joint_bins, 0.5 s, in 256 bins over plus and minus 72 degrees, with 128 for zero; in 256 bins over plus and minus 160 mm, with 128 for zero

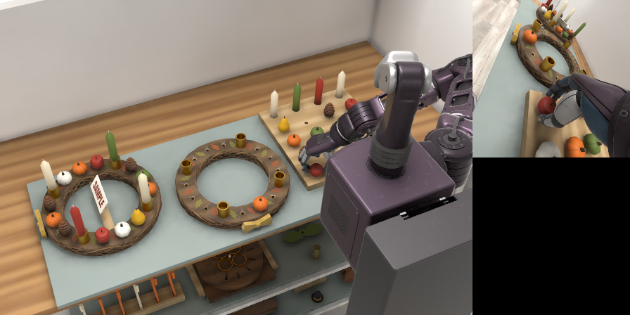R joints 88 54 -119 125 -129 31 -151, 393 -86 919, 0 1 -100, 50 87 1, 33, tips 13 15 105, 20 63 106, 5 59 105, -8 34 56, -18 33 50. Torso joints 721. Base. Camera -514 516 2074, 64 -27 -72, -40 -92 -1

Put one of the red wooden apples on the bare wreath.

128 128 128 128 128 128 128 40 129 144 124 127 119 126 128 120 125 128 128 125 128 128 127 128 128 128 128
